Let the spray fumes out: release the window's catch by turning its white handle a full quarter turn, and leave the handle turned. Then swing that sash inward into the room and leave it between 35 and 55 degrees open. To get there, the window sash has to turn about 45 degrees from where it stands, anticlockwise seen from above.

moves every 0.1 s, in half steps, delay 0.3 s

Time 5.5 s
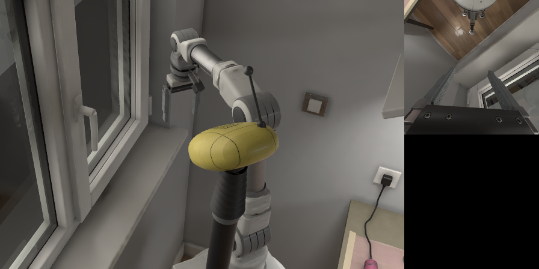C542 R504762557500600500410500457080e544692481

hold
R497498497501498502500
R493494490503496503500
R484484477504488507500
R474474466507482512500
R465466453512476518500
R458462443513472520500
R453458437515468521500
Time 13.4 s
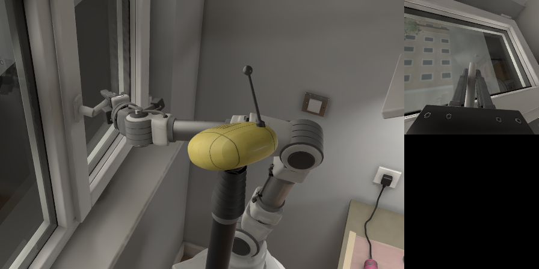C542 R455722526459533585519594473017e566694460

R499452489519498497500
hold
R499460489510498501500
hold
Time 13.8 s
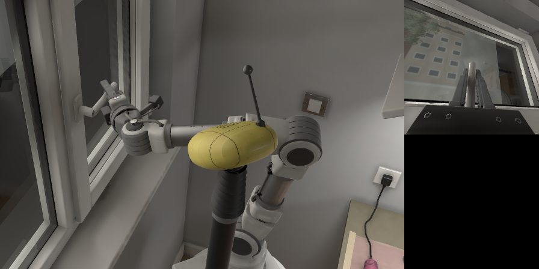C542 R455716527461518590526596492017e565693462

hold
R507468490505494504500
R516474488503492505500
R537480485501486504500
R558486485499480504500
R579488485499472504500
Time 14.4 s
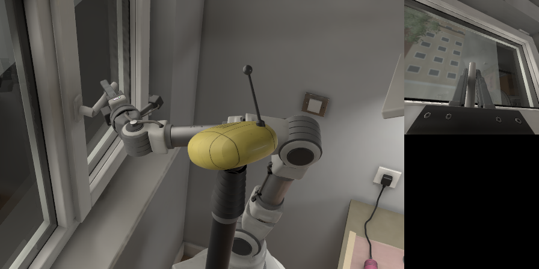C542 R455716527460518590527596493017e566693462

R595492487499470504500
R604492492499468502500
R608494499499468502500e653598526
R607492505499468502500e646610557
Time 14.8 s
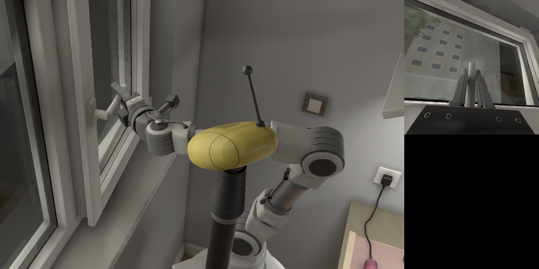C542 R464716525449518584526596495017e581698458

R607492511499468502500e636626586
R603492518499468502500e619640608
R601492524499468502500e596652624
R598492529499468502500
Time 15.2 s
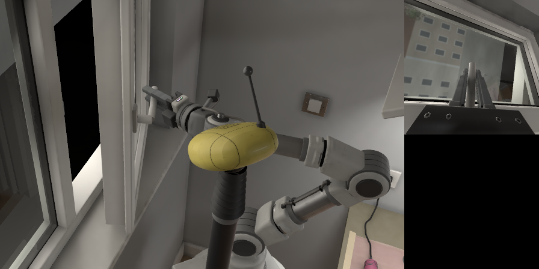C542 R483716524431518570526596501017e611716462

R592492534499470502500
R578494534499474502500
R562494532498478499500e510582555
R539494523498486499500e508542515
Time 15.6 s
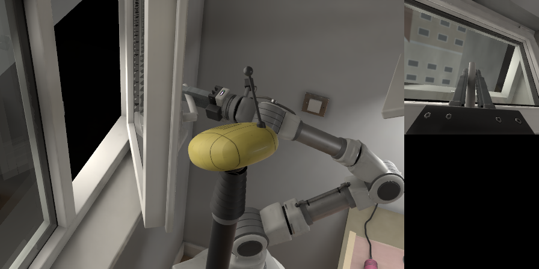C542 R503716528417518552526596507017e630745486

R524494517500492500500e510510480
R510494509
hold
hold
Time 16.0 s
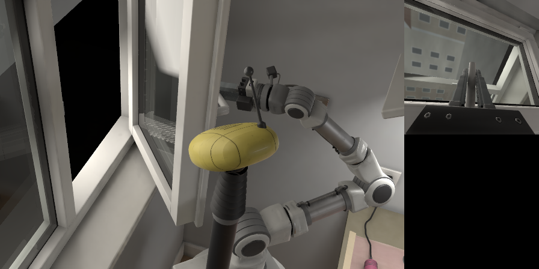C542 R516716533409519537524596511017e633764499

R500494500500500500500
hold
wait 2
R499500502500500500517
hold
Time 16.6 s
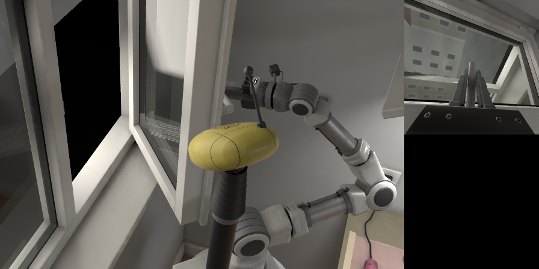C542 R517716534408519535524596511017e634764497

hold
hold
R501502498500500500526
R505500505e502500492
R513498514500502500532e505498481
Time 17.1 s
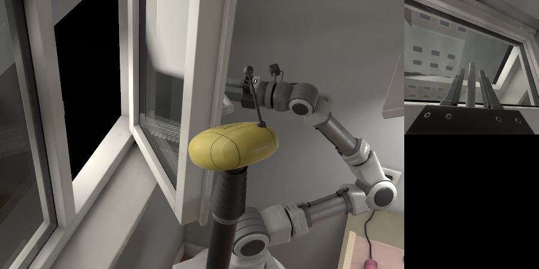C542 R517716534408518535524596512034e634764497

R529498531e510498465
R548500544e512502458
R560500554e512504458
R563500557e507502469
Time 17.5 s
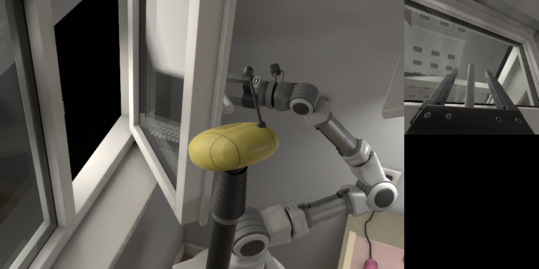C542 R518716535408518536524596511074e635764495

R551500547e503500480
R538500535e503502488
R521498520e501500498
Re501500498
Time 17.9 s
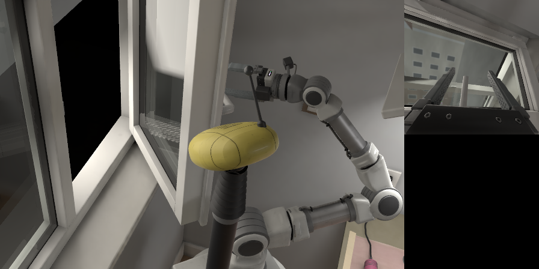C542 R529716545409518536524596511080e636765488

hold
hold
hold
hold
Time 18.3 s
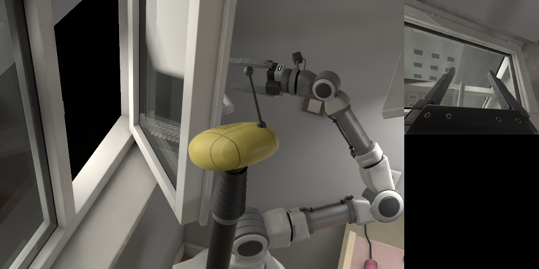C542 R534716550409518536524596511080e637765487

hold
hold
hold
hold
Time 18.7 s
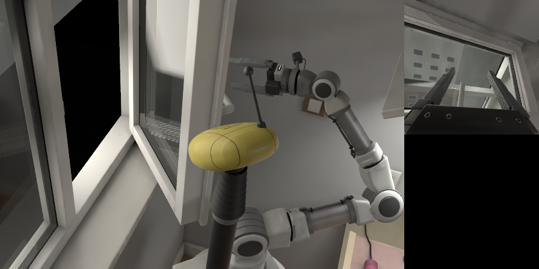C542 R534715549409518536524596511080e637765487

hold
hold
hold
hold
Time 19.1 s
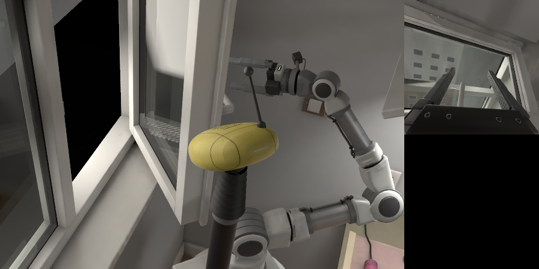C542 R534715549409518536524596511080e637765487

done
